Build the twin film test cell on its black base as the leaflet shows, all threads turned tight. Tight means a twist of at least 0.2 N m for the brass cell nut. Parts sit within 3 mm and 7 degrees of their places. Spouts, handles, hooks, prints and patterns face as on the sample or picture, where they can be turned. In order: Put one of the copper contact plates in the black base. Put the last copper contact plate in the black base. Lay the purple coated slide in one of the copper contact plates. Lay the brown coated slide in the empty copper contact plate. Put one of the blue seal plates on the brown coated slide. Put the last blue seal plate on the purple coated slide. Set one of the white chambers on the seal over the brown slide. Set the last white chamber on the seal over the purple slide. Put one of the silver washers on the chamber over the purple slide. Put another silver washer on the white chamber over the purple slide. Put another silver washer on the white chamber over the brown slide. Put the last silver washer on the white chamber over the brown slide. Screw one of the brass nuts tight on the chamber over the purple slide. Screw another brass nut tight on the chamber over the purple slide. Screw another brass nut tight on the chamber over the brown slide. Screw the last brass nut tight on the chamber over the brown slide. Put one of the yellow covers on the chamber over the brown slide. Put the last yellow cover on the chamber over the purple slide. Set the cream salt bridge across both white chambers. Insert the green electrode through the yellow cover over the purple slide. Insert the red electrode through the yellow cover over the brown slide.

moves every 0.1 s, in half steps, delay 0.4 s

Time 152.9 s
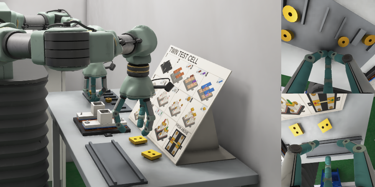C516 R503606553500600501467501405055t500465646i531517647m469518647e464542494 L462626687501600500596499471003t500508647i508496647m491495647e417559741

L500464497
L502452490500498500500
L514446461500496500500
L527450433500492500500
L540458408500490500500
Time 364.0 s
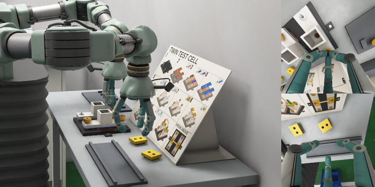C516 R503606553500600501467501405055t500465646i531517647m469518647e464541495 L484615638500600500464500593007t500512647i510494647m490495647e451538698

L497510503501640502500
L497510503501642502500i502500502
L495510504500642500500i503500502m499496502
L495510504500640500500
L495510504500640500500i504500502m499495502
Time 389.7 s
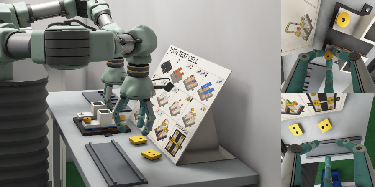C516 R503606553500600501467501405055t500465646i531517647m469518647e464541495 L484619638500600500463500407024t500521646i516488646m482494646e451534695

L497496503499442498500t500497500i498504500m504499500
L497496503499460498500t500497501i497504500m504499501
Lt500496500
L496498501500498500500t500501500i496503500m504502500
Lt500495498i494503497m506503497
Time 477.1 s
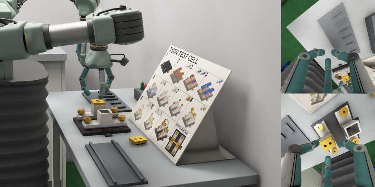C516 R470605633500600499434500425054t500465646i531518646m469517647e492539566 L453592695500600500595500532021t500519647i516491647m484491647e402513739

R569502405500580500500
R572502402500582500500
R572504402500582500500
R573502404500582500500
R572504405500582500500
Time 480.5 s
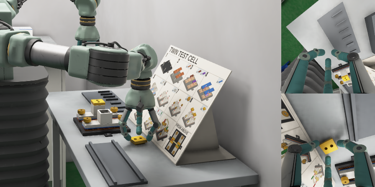C516 R506625587500600500414500550054t500465646i531518646m469517647e484556520 L454592695499600500595500532021t500519647i516491647m484491647e402513739

hold
Rt500504500i496498500m505498500
hold
Rt500504500m505498500
Rt500504501i496498501m505497500
Rt500499500i496498500m500499499
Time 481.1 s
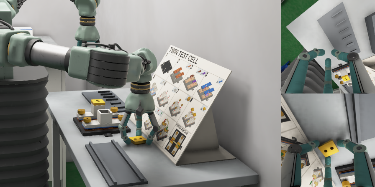C516 R506627587501600500414500550054t500465646i531518646m469517647e484557520 L454592695499600500595500532021t500519647i516491647m484491647e403513739

Rt500501500i499500500m502499499
Rt500505498i495497497m507496497
Rt500510497i491494496m512493496
Rt500512496i487492495m515491495
Ri488493496m513491495
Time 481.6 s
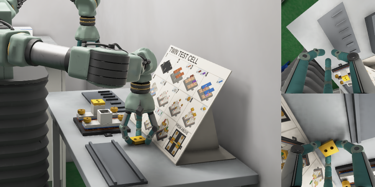C516 R506627587501600500414500550046t500468647i526515647m474515647e484557520 L454592695500600500595500532021t500519647i516491647m484491647e403513739

hold
hold
R497480500m512491495
R497460500
R491434505500492500500
R485420513500480500500
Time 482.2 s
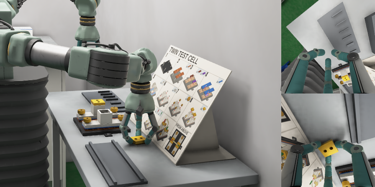C516 R506627587501600500414500550042t500470646i525514646m476515646e484557520 L454592695499600500595500532021t500519647i516491647m484491647e403513739

R468424527500458500500
R454438539500438500500
R442456546498424501500
R439466549498418501500
R438472550500416500500
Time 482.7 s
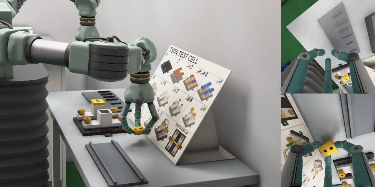C516 R504617588501600500411500546042t500470646i524514646m476515646e484552520 L454592695499600500595500532021t500519647i516491647m484491647e403513739

R439472552501416502500t500511496i489494496m512490495
R439474552501418502500
R441476551500418500500
R442486546500422500500
R450498543500430500500e511486553
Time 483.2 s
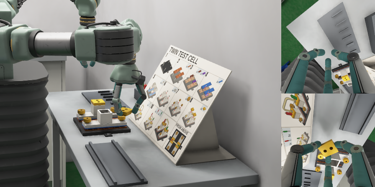C516 R491606600500600500402500482042t500470646i524514646m476515646e488543531 L454592695499600500595500532021t500519647i516491647m484491647e403513739

R465518527501454502500e507498539
R482528513501478502500e506512519
R493522501
hold
Ri490494496m512489494
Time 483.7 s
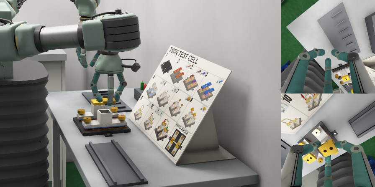C516 R479603610500600500427500431042t500470646i524514646m475514646e490538541 L453592695499600500595500532021t500519647i516491647m484491647e403513739

R499498498500500500500
hold
hold
hold
hold
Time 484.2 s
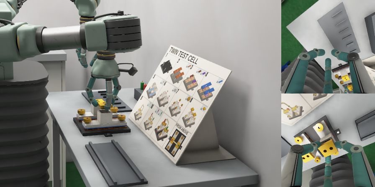C516 R477608612499600500434500425042t500470646i524514646m475514646e491540543 L454592695500600500595500532021t500519647i516491647m484491647e402513739

hold
hold
R499498498
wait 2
R497500497503500497500i491493496m511489495
R499502496510498494500
R498506494518498493500
R498508494520498493500
R496508495516498494500
R497508497
R497506497
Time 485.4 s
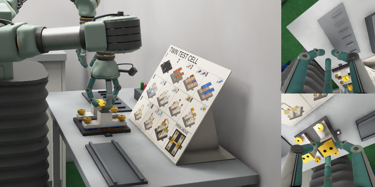C516 R477608612501600502435502424042t500469646i524513645m475514646e491541542 L454592695499600500595500532021t500519647i516491647m484491647e402513739

R496502495
R496500495497500503500
R497500497491500505500
R497500500485500507500
R500500503482500507500i493495497m513490494
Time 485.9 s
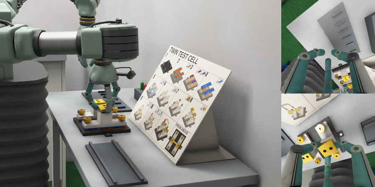C516 R477610611505599513436513424042t500469646i524513645m475513646e490544536 L454592695500600500595500532021t500519647i516491647m484491647e402513739

R500500503487500506500
R500502503
R498504501
R500504500
R500504500
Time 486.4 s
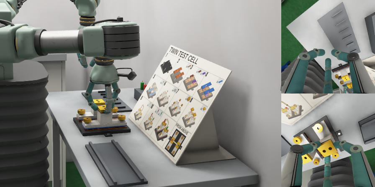C516 R477611611501600505436504424041t500469646i523512645m474513647e491543540 L454592695499600500595500532021t500519647i516491647m484491647e402513739

Rt499512496i493496498
hold
hold
R499500498t500506499i496498499m506495498
Rt500499500i500499500m500499500
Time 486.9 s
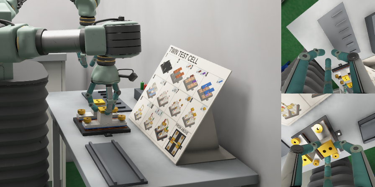C516 R477612611499600502436501423041t500470646i523512645m474513646e491543542 L453592695500600500595500532021t500519647i516491647m484491647e402513739

Rt500498500i501500500m499500500
Rt500497500i502501500m498501500
Rt500496500i503502500m497501500
Rt500497500
Rt500499500i503502500m498501500
Ri503502500m498502500
R497494500i503502501
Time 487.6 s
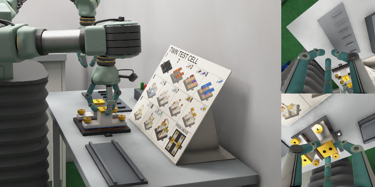C516 R477612611499600502436501423046t500467646i525513646m472515647e491544542 L454592695499600500595500532021t500519647i516491647m484491647e402513739

R497488500t500499501i502502501
R499478498499500498500i502502501
R499468498t500499500
R497466500496500498500
R497468500
R497476500
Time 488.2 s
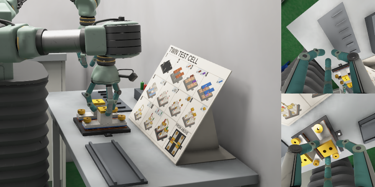C516 R477612612499600502436501423053t500465646i530516646m469517647e491543542 L454592695500600500595500532021t500519647i516491647m484491647e402513739

R499486498
hold
hold
hold
R501494483 L516498494
